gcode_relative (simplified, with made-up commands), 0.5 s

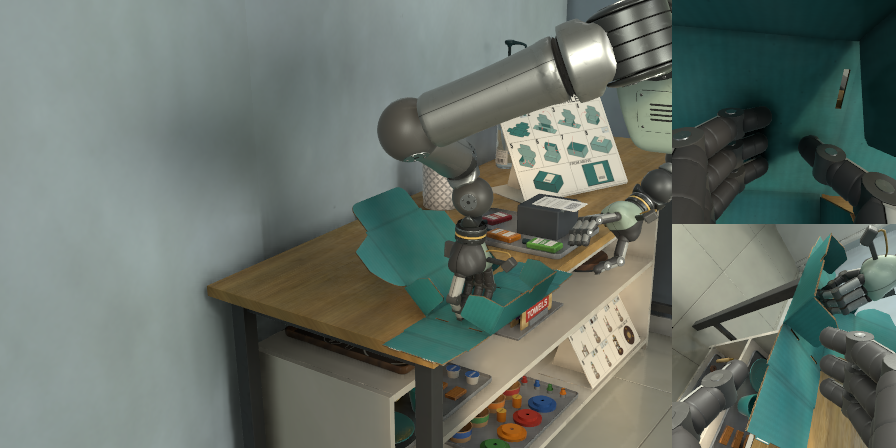R 298 -215 822, 29 84 -46, 46 30 83, 56, tips 0 -38 145, 23 36 147, 0 36 146, -23 36 146. L 427 70 770, 5 0 -100, 1 100 0, 23, tips 0 20 143, 23 -18 144, 0 -20 145, -23 -19 146. Base. Camera -365 1400 1473, 61 -73 -32, -77 -63 -4

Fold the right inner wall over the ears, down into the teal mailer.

T1 G91 G1 X-9.1 Y-22.9 Z-114.5 A1.9 B-16.6 C0.1 S56.4
T2 G91 G1 X0.0 Y0.0 Z0.0 A0.0 B0.0 C0.0 S21.0
